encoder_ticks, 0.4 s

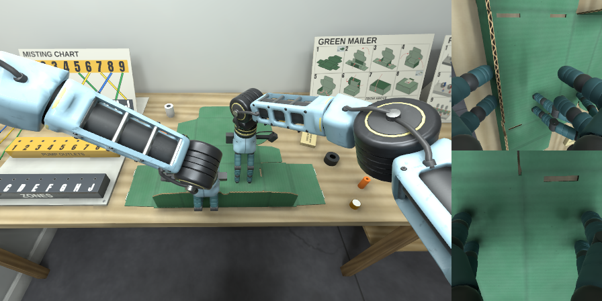R joints 90 5 -118 53 -73 68 45, 567 -53 15, 1 0 -100, -100 0 -1, 112, tips 19 -66 131, 19 66 131, -19 66 131, -19 -66 131. L joints 117 15 -130 117 -108 55 108, 446 47 72, 42 0 -91, 91 1 42, 61, tips 19 38 120, 19 -40 120, -19 -40 120, -19 38 120. Torso joints 714. Base. Head 0 48. Camera 128 0 562, 66 0 -75, 0 -100 0
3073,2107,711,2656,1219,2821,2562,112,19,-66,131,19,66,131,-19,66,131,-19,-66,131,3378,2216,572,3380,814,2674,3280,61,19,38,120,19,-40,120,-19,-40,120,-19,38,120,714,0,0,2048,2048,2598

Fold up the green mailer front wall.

3069,2112,700,2672,1203,2794,2578,101,18,-65,131,19,60,133,-19,61,133,-19,-63,132,3320,2219,581,3262,829,2659,3176,56,19,38,120,19,-35,119,-19,-35,119,-19,38,120,711,0,0,2048,2049,2597
